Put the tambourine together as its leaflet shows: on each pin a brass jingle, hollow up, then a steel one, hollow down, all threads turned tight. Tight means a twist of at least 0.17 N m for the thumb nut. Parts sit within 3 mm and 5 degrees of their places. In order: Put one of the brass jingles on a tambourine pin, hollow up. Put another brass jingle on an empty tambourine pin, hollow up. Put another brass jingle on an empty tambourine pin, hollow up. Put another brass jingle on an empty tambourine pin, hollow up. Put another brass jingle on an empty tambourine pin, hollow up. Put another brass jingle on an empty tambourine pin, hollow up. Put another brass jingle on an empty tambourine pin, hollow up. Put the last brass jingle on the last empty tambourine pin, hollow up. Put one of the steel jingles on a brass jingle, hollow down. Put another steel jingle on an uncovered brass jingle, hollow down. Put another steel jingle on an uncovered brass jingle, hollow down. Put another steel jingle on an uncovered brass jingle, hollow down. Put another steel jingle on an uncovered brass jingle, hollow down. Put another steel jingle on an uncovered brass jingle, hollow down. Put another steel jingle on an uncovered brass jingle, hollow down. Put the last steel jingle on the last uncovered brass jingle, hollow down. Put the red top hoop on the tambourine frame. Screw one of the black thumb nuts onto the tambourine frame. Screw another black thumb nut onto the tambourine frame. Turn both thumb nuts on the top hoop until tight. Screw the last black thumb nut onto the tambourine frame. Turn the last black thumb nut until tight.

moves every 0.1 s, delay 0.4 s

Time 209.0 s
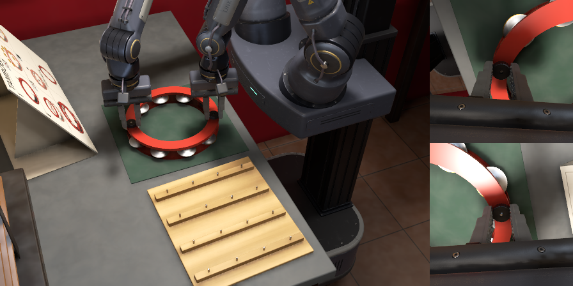C545 R446731498500600500402500482022e470624554 L497731505500600500400500498023e523599499

L502500501500557500500
L502500500500557500500
L502500500500558500500
L502500500500558500500
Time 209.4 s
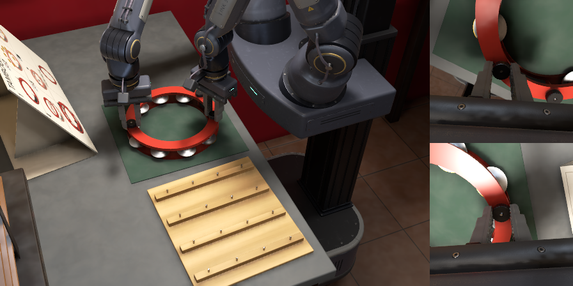C545 R446731498500600500402500482022e470624554 L497731505500600500426500567023e522600490

L501500501500557500500
L501500501500559500500
L501500501500557500500
L501500501500558500500
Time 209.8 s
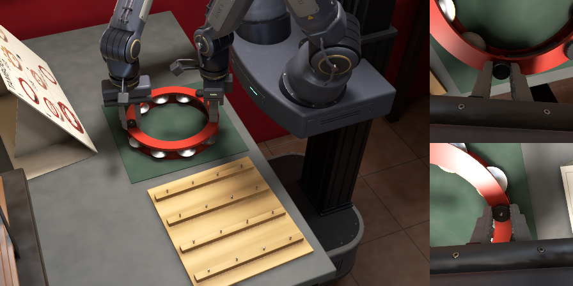C545 R446731498500600500402500482022e470624554 L497731505500600500511500599023e521602480

L501500501500559500500
L501500500500559500500
L501500500500559500500
L501500501500559500500
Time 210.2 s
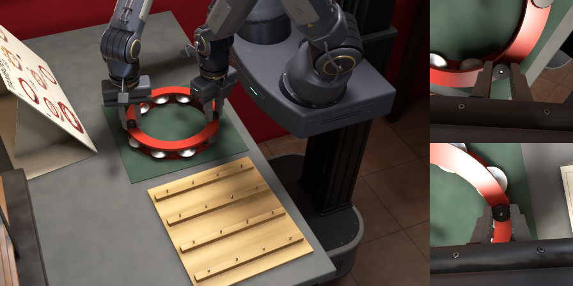C545 R446731498500600500402500482022e470624554 L497731505500600500580500560023e521605472

L501500501500558500500
L501500501500558500500
L501500501500558500500
L501500501500559500500
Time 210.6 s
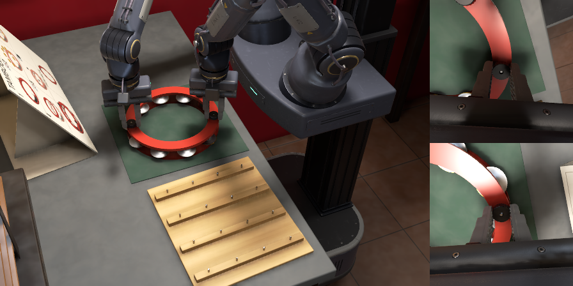C545 R446731498500600500402500482022e470624554 L497731505500600500598500480023e520609465

L501500501500559500500e497513485
L501500501500554500513
L500500501500535500500
L500500501500514500500
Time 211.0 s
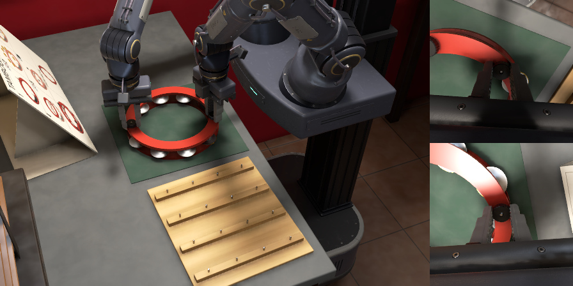C545 R446731498500600500402500482022e470624554 L497731505500600500551500414023e520613460

hold
hold
L501500501
hold
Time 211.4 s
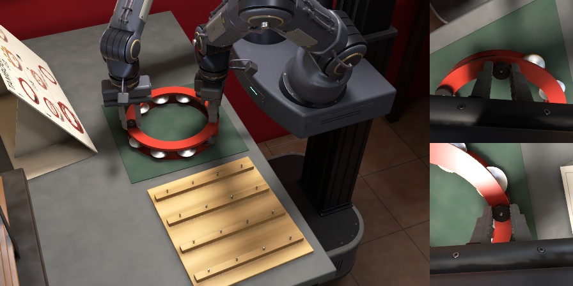C545 R446731498500600500402500482022e470624554 L497731505500600500482500402023e519617455

hold
hold
L501499501500477500500
L501499501500453500500
L501499501499442500500
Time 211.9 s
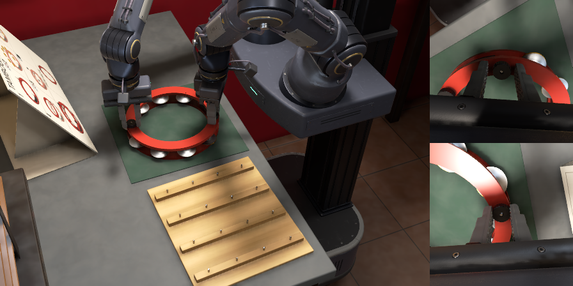C545 R446731498500600500402500482022e470624554 L497731505500600500480500402036e519617455

L501500500499441500500
L500500500500442500500e501492511
L500499500500442500500
L501499501500442500500
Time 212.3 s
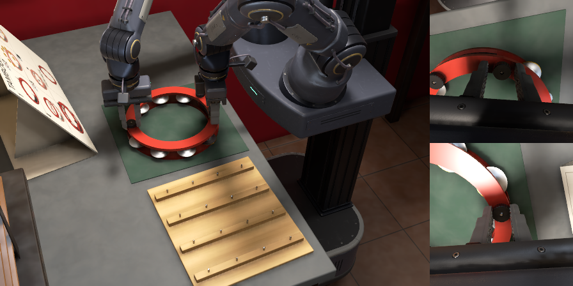C545 R446731498500600500402500482022e470624554 L497731505500600500522500403036e519615457

L501499501499443500500
L501500501499443500500
L500500501500441500500
L501499501500441500500e501493513
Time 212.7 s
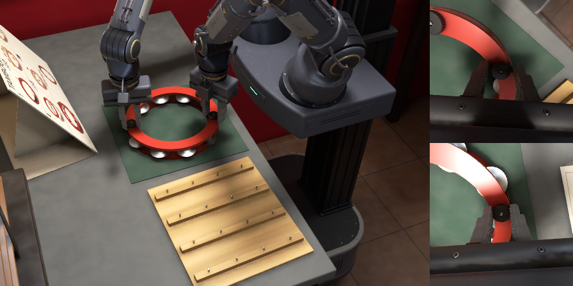C545 R446731498500600500402500482022e470624554 L497731505501600500582500443036e520611462

L501499500500442500500
L501500500500442500500
L501500501500441500500
L501499501500441500500
